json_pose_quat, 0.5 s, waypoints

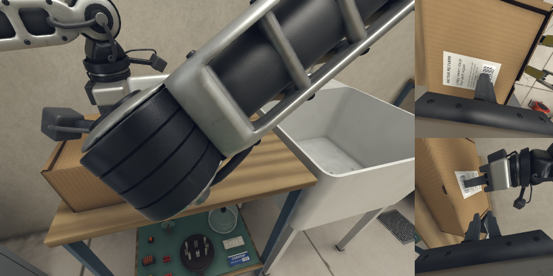R 400 18 211, 90 8 -42, 42 3 91, 16. L 471 96 142, 1 0 -100, -100 -9 -1, 0. Base. Camera 125 -15 374, 78 -13 -61, -17 -99 0
{"right": {"position": [0.400, 0.018, 0.211], "rotation": [0.361, 0.570, 0.622, 0.397], "gripper": 0.016}, "left": {"position": [0.471, 0.096, 0.142], "rotation": [0.004, -0.738, 0.675, -0.004], "gripper": 0.000}, "base": [0.000, 0.000, 0.000]}

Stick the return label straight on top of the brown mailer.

{"right": {"position": [0.400, 0.014, 0.214], "rotation": [0.362, 0.571, 0.622, 0.395]}, "left": {"position": [0.450, 0.094, 0.140], "rotation": [0.001, -0.738, 0.675, 0.000]}}
